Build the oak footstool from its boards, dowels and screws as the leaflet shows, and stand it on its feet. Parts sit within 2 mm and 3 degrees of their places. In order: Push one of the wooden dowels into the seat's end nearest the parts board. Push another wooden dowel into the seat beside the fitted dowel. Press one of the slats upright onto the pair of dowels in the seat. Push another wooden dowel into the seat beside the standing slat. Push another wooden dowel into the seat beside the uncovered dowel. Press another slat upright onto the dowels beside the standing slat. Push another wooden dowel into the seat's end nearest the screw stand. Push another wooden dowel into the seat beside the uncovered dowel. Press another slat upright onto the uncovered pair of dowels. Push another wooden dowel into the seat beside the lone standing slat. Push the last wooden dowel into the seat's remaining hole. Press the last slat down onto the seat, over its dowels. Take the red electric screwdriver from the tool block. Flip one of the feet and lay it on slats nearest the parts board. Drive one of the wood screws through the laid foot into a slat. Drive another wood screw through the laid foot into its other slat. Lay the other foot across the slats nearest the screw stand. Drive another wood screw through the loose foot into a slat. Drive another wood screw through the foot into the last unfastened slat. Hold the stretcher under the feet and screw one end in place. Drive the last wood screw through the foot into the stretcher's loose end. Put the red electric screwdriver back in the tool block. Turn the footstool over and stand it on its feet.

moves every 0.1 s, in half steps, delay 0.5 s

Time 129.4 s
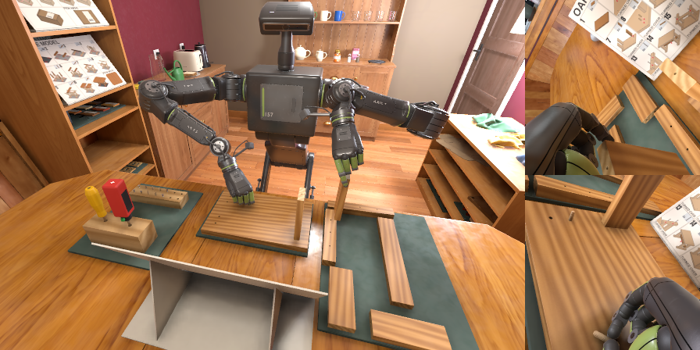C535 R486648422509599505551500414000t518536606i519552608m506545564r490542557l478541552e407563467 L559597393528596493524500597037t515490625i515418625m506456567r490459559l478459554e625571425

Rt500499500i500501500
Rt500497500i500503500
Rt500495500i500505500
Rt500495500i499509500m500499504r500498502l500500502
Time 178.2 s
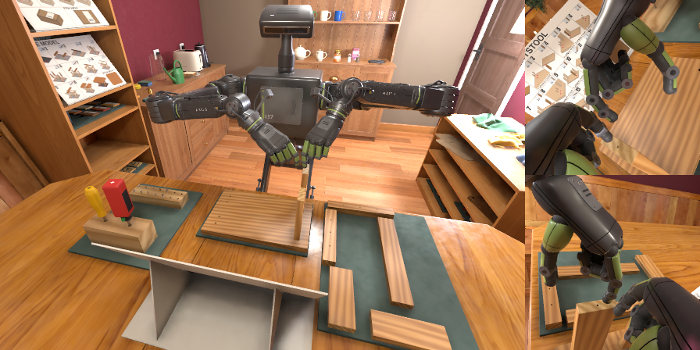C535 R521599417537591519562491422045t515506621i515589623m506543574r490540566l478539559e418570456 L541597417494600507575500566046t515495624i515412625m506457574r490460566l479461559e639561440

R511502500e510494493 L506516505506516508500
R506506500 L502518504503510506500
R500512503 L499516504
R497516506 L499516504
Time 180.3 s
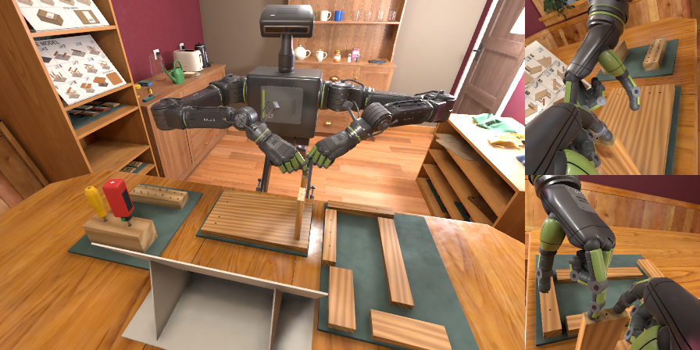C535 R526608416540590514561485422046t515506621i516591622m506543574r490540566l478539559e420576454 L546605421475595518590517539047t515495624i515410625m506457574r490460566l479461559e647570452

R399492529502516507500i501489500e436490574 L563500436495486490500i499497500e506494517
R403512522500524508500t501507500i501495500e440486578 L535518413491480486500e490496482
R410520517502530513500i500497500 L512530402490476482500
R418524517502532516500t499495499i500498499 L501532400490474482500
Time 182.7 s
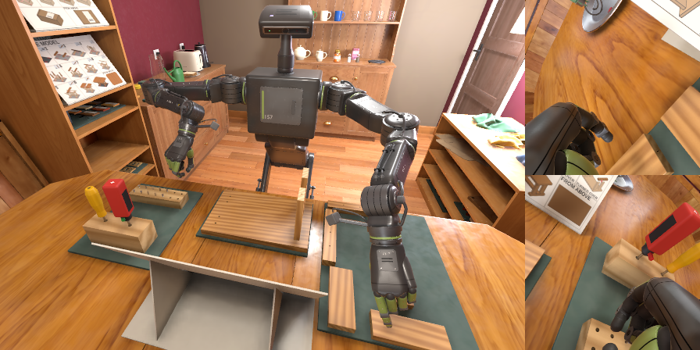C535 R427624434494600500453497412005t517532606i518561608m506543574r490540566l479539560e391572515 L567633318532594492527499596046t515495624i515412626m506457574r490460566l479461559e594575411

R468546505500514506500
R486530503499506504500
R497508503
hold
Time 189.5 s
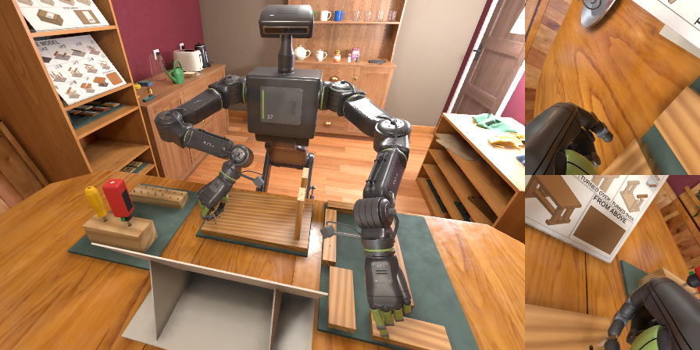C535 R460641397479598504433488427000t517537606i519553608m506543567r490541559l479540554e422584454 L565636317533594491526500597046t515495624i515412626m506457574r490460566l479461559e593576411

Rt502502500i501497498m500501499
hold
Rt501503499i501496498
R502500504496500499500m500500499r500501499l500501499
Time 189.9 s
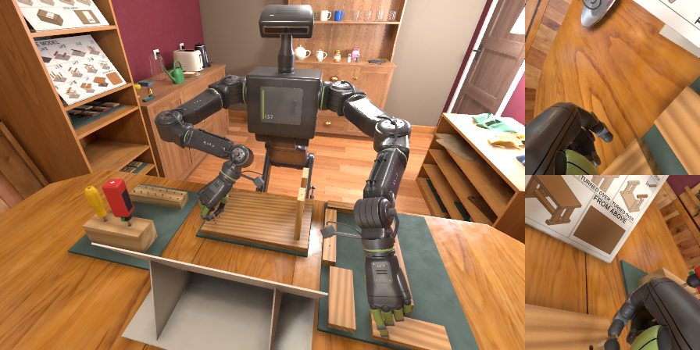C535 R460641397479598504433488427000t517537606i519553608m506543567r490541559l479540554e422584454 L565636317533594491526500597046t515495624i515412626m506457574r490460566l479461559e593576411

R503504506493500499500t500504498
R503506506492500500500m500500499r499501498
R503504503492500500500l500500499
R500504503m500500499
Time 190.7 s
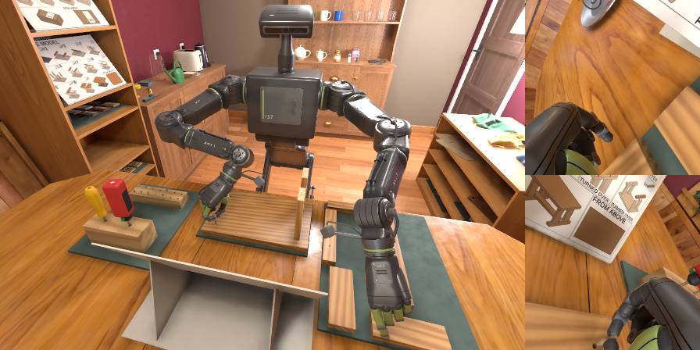C535 R461642397479598499433485428000t518536606i520553608m506544565r490542558l478541553e421586454 L565636317533594491526500597046t515495624i515412626m506457574r490460566l479461559e593576411

R499504501
R500504503
R500504503
hold
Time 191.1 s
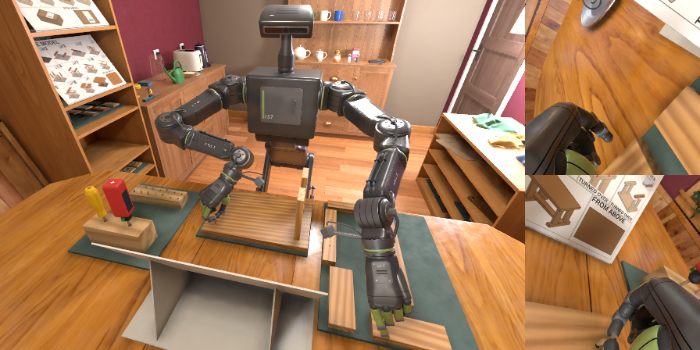C535 R460643397480598497433484428000t518536606i520553608m506544565r490542557l478541552e421587455 L565636317533594491526500597046t515495624i515412626m506457574r490460566l479461559e593576411

hold
R500490503
R500482503
R500484503
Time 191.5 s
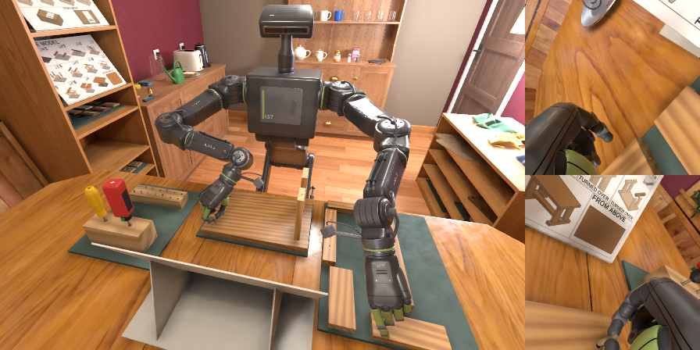C535 R460644397480598497433484428000t518537606i520553608m506544565r490542557l478541552e421587455 L566636317533594491526500597046t515495624i515412626m506457574r490460566l479461559e593576411

hold
hold
hold
R501500501
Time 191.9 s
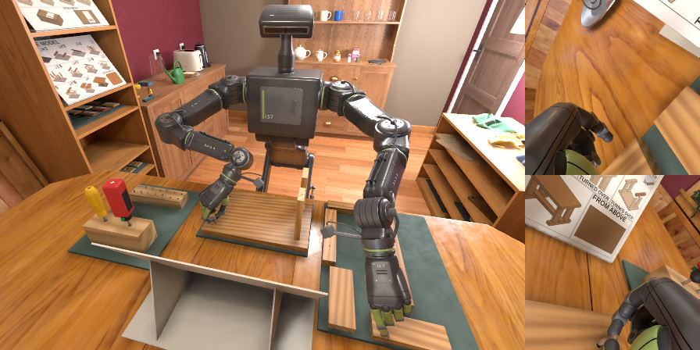C535 R460643397480598497433484428000t518537606i520553608m506544565r490542557l478541552e421586455 L565637317533594491526500597046t515495624i515412626m506457574r490460566l479461559e593576411

R504504501
R501506501
R497504503
R494504503
R496504502
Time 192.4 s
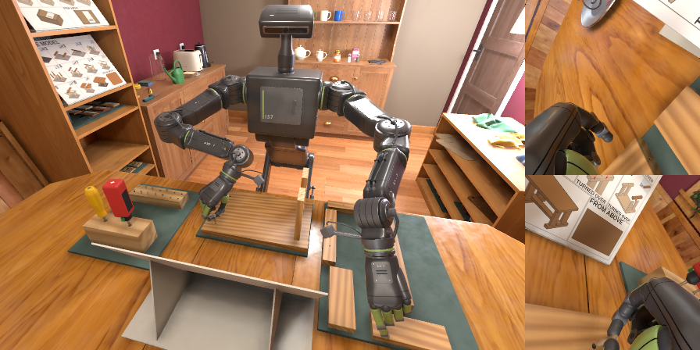C535 R460642397480598497433484428000t518537606i520553608m506544565r490542557l478541552e421586455 L565636317533594491526500597046t515495624i515412626m506457574r490460566l479461559e593576411

R499504501
R500504503
R500502503
hold
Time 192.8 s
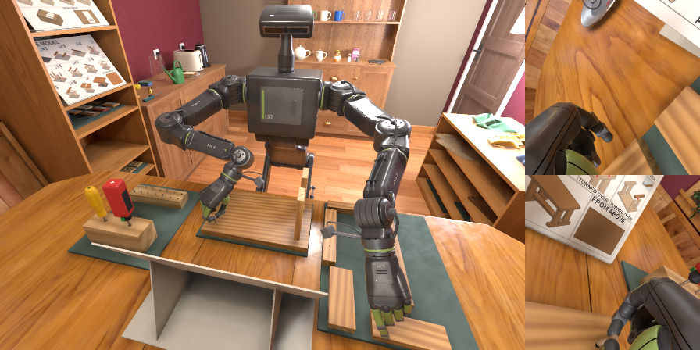C535 R460643397480598497433484428000t518537606i520553608m506544565r490542557l478541552e421587455 L565636317533594491526500597046t515495624i515412626m506457574r490460566l479461559e593576411

hold
R500500503t502506498i501494496
R500502503i501493496m500501499r500501499l500501499
R499506504e501498499
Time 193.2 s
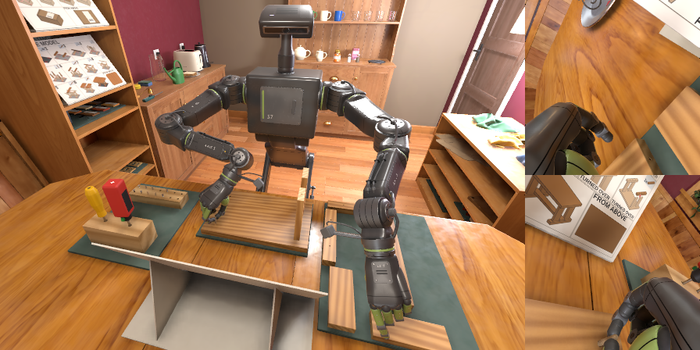C535 R460644397480598497433484428000t518537606i520553608m506544565r490542557l478541552e421587455 L565636317533594491526500597046t515495624i515412626m506457574r490460566l479461559e593576411

R499508504m500501499r500501499
Rm500500499
Rr500500499
R502504504
hold
R500504503500500500500t501504498i501495497
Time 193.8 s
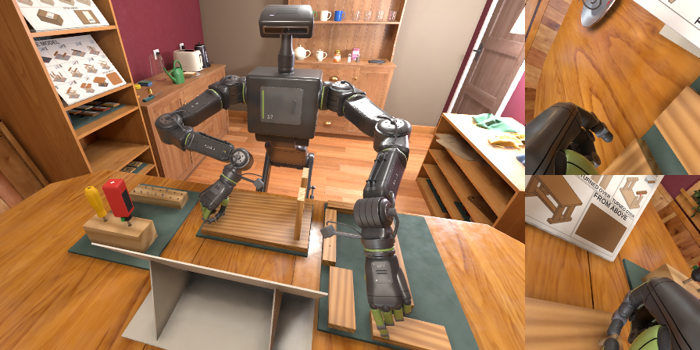C535 R460645397480598497433484428000t519537606i520553608m506545564r490543557l478542551e421587455 L565636317533594491526500597046t515495624i515412626m506457574r490460566l479461559e593576411

Rt500501499i500498499
Rt500499500i500501500
Rt500497500i499503500
Rt500495501i499505500
R500498503t500494502i499508500m500499505r500498504l501498503
Rt500498501i499506500m500500506r500499504l500499503
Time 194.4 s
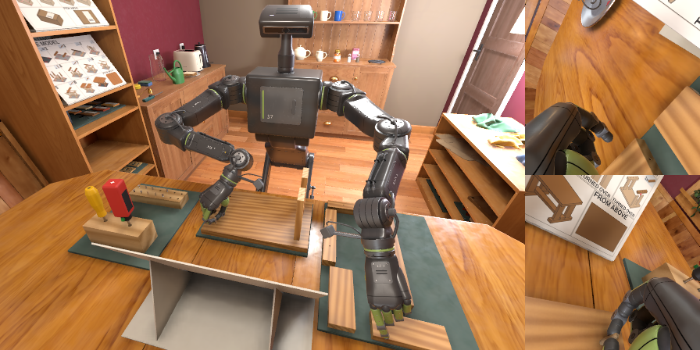C535 R460645397480598497432484428000t518537605i520553608m506545563r490543556l478542551e421587455 L565636317533594491526500597046t515495624i515412626m506457574r490460566l479461559e593576411

Rt499500500i499503500m500500506r500500505l501498505
R499494501501500499500i499500500m500500506r500499505l500499503
R497474500510502490500m500499505r500499504l500500503
R499454501518504478500m500500502r500499503l500500502
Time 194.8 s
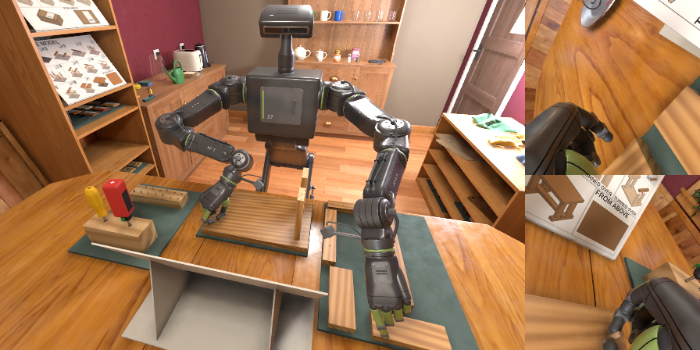C535 R460646398480598497433484428005t518532606i519559608m506545564r490542557l478541552e421588455 L565636317533594491526500597046t515495624i515412626m506457574r490460566l479461559e593576411

R510464510523502472500m500500502r500500502
R520484516522502474500r500500502l501500501
R516500512515502484500l501500501
R506506505
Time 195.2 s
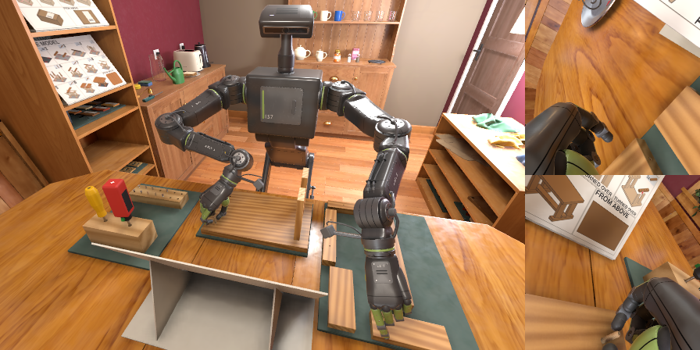C535 R460644398483599501432489428006t517532606i518562608m507544572r490541563l478540557e420586456 L566636317533594491526500597046t515495624i515412626m506457574r490460566l479461559e593576411

R500510506l500499501
R499512507
R499516507
R500522508
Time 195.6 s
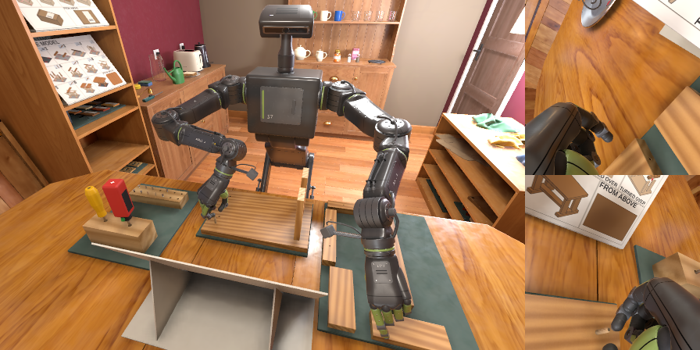C535 R464640400500599515430511429006t517532606i518562608m507544574r490541566l479540559e419585457 L565636317533594491526500597046t515495624i515412626m506457574r490460566l479461559e593576411

R500524508e499504501
R502524510
hold
R503518511i499501504
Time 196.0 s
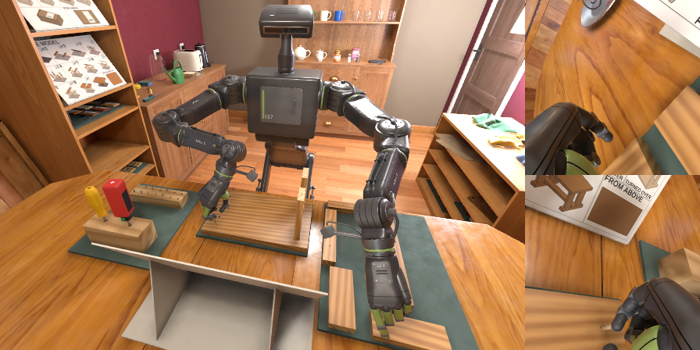C535 R464642400501599515430511429006t517532606i518562607m507544574r490541566l478539559e418586457 L565636317533594491526500597046t515495624i515412626m506457574r490460566l479461559e593576411

Ri499501505
hold
R502512510i499501505 L499502501
R500488511 L500522503
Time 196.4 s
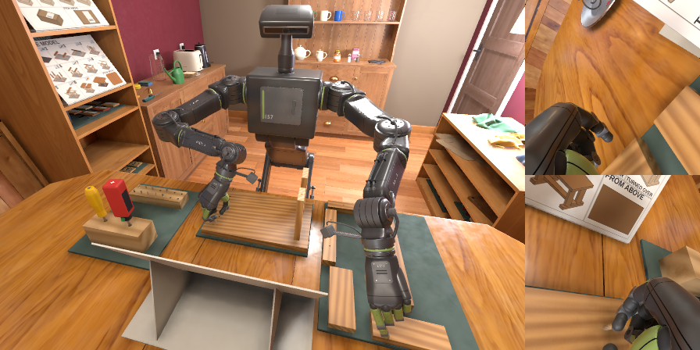C535 R464643400500599514430510429005t517532606i518561605m507544574r490541566l478539560e418586457 L565636317533594491526500597046t515495624i515412626m506457574r490460566l479461559e593576411

R496462513i499502505 L500542503
R472446518499494501500i500501501 L500544503
R446448529496490504500i500499498 L499536504
R422468539495486506500i500499497 L497518506
R409486544493484507500i500499498e433484583
R404496547493484510500e434480594
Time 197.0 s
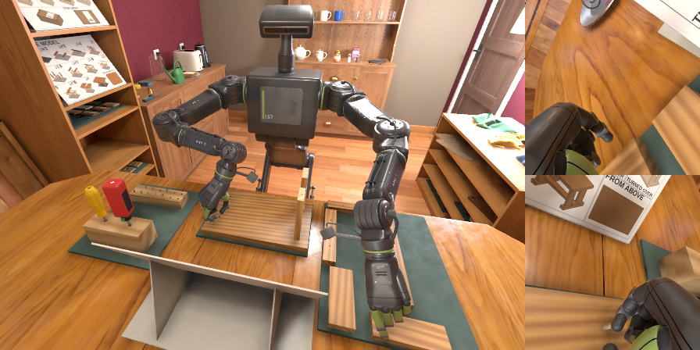C535 R464641401500599515430511429006t517532606i517562610m507544574r490541566l478539560e418585457 L566640317533594491526500597046t515495624i515412626m506457574r490460566l479461559e592579411

R408498545493484510500
R408500545493484507500
R408498545493484507500 L501498501
R407498547492484509500
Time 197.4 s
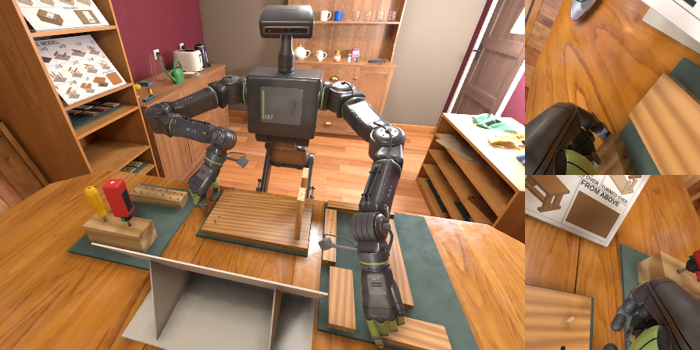C535 R450633408496599512436507423006t517532606i518562609m507544574r490541566l478539560e405580471 L565647317533594491526500597046t515495624i515412626m506457574r490460566l479461559e591582411

R408498545492484509500
R407498547492484509500
R412500544493484507500
R436518530495488506500
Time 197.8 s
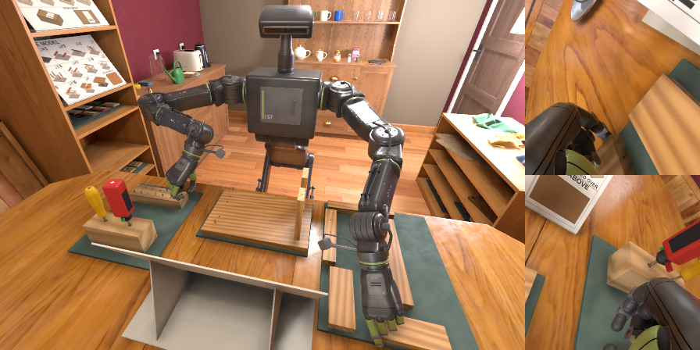C535 R429633417488599506446499416006t517532606i518562608m507544574r490541566l478539560e394577495 L565647317533594491526500597046t515495624i515412626m506457574r490460566l479461559e591582411

R461534518496494504500
R483526509
hold
R501498501500500500500
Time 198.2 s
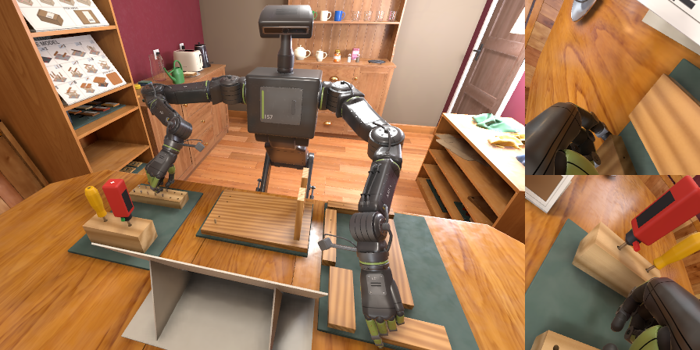C535 R408633427482598499457491410006t517532606i518562608m507544574r490541566l478539560e391574520 L565647317533594491526500597046t515495624i515412626m506457574r490460566l479461559e590582411

hold
hold
hold
hold
